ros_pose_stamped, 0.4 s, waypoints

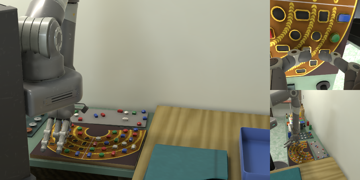R 285 240 38, -11 -8 -99, -80 -59 13, 15, tips 0 -20 157, 30 124 157, 0 18 161, -30 123 159. Base. Camera -590 -1088 892, 64 67 -37, 73 -68 2
pose: {position: {x: 0.2850, y: 0.2399, z: 0.0379}, orientation: {x: 0.891, y: -0.449, z: -0.030, w: 0.058}}
gripper: {position: 0.0149}
thumb: {thumb_x: 0.0000, thumb_y: -0.0202, thumb_z: 0.1573}
index: {index_x: 0.0303, index_y: 0.1243, index_z: 0.1574}
middle: {middle_x: 0.0000, middle_y: 0.0180, middle_z: 0.1605}
ring: {ring_x: -0.0303, ring_y: 0.1227, ring_z: 0.1589}
base: {forward: 0.0000, left: 0.0000, turn_left: 0.000}

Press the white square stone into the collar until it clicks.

pose: {position: {x: 0.2840, y: 0.2396, z: 0.0159}, orientation: {x: 0.891, y: -0.449, z: -0.030, w: 0.059}}
gripper: {position: 0.0161}
thumb: {thumb_x: 0.0000, thumb_y: -0.0214, thumb_z: 0.1579}
index: {index_x: 0.0303, index_y: 0.1249, index_z: 0.1568}
middle: {middle_x: 0.0000, middle_y: 0.0183, middle_z: 0.1605}
ring: {ring_x: -0.0303, ring_y: 0.1243, ring_z: 0.1570}
